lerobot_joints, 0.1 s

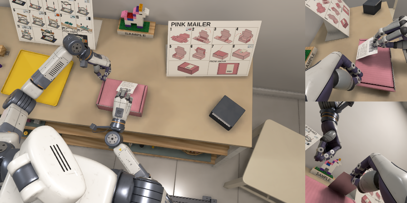R joints -2 12 -49 104 -93 -50 92, 500 -18 143, 89 0 -46, 46 0 89, 0, tips 15 42 123, 24 50 125, 6 51 125, -11 43 56, -22 42 51. L joints 46 24 -40 80 72 -87 -17, 551 96 138, -38 -4 -92, -51 84 17, 0, tips 15 -41 124, 24 -49 125, 6 -50 125, -10 -42 60, -22 -40 55. Torso joints 753. Base. Camera 48 -254 1330, 34 8 -94, 23 -97 0
{"right_j1.pos": -1.8, "right_j2.pos": 11.6, "right_j3.pos": -49.2, "right_j4.pos": 104.3, "right_j5.pos": -92.5, "right_j6.pos": -50.1, "right_j7.pos": 92.5, "right_grip.pos": 0, "right_thumb_x.pos": 14.8, "right_thumb_y.pos": 41.5, "right_thumb_z.pos": 122.9, "right_index_x.pos": 23.7, "right_index_y.pos": 50.0, "right_index_z.pos": 125.3, "right_middle_x.pos": 6.2, "right_middle_y.pos": 51.1, "right_middle_z.pos": 124.5, "right_ring_x.pos": -10.6, "right_ring_y.pos": 42.5, "right_ring_z.pos": 55.9, "right_little_x.pos": -22.2, "right_little_y.pos": 41.9, "right_little_z.pos": 51.2, "left_j1.pos": 46.0, "left_j2.pos": 23.8, "left_j3.pos": -39.8, "left_j4.pos": 79.7, "left_j5.pos": 71.6, "left_j6.pos": -86.6, "left_j7.pos": -16.6, "left_grip.pos": 0, "left_thumb_x.pos": 14.8, "left_thumb_y.pos": -41.5, "left_thumb_z.pos": 123.6, "left_index_x.pos": 23.9, "left_index_y.pos": -49.5, "left_index_z.pos": 125.5, "left_middle_x.pos": 5.6, "left_middle_y.pos": -49.6, "left_middle_z.pos": 124.7, "left_ring_x.pos": -9.8, "left_ring_y.pos": -41.6, "left_ring_z.pos": 60.4, "left_little_x.pos": -21.7, "left_little_y.pos": -40.4, "left_little_z.pos": 55.1, "t1.pos": 753.1, "forward.pos": 0.0, "left.pos": 0.0, "turn_left.pos": 0.0}

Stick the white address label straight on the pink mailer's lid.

{"right_j1.pos": -2.9, "right_j2.pos": 12.4, "right_j3.pos": -50.4, "right_j4.pos": 102.7, "right_j5.pos": -95.3, "right_j6.pos": -51.6, "right_j7.pos": 95.9, "right_grip.pos": 0, "right_thumb_x.pos": 20.0, "right_thumb_y.pos": 73.1, "right_thumb_z.pos": 105.4, "right_index_x.pos": 18.1, "right_index_y.pos": 31.5, "right_index_z.pos": 115.7, "right_middle_x.pos": 4.6, "right_middle_y.pos": 34.6, "right_middle_z.pos": 114.3, "right_ring_x.pos": -10.8, "right_ring_y.pos": 42.7, "right_ring_z.pos": 55.5, "right_little_x.pos": -21.6, "right_little_y.pos": 41.5, "right_little_z.pos": 51.2, "left_j1.pos": 45.9, "left_j2.pos": 22.6, "left_j3.pos": -40.4, "left_j4.pos": 79.6, "left_j5.pos": 70.7, "left_j6.pos": -86.0, "left_j7.pos": -15.7, "left_grip.pos": 0, "left_thumb_x.pos": 14.6, "left_thumb_y.pos": -43.7, "left_thumb_z.pos": 122.8, "left_index_x.pos": 23.4, "left_index_y.pos": -47.8, "left_index_z.pos": 125.0, "left_middle_x.pos": 5.6, "left_middle_y.pos": -49.0, "left_middle_z.pos": 124.9, "left_ring_x.pos": -9.8, "left_ring_y.pos": -41.6, "left_ring_z.pos": 60.3, "left_little_x.pos": -21.4, "left_little_y.pos": -40.4, "left_little_z.pos": 55.2, "t1.pos": 753.1, "forward.pos": 0.0, "left.pos": 0.0, "turn_left.pos": 0.0}
